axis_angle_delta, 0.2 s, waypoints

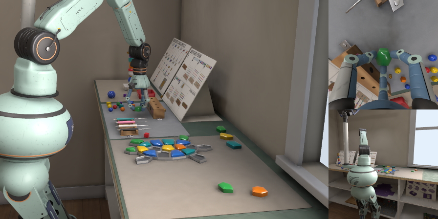R 393 301 843, -1 0 -100, -50 87 0, 34, tips 0 -24 147, 22 13 146, -22 13 146. Base. Camera 97 -1632 1362, 20 94 -26, 98 -20 2

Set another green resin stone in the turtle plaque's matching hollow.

position: 0.0 0.0 0.5; rotation: -0.51 0.85 0.09 0.1; gripper: 1.9; thumb: 0.0 0.6 -0.2; index: -0.8 -0.4 -0.3; middle: 0.8 -0.5 -0.3
base: 0.0 0.0 0.0
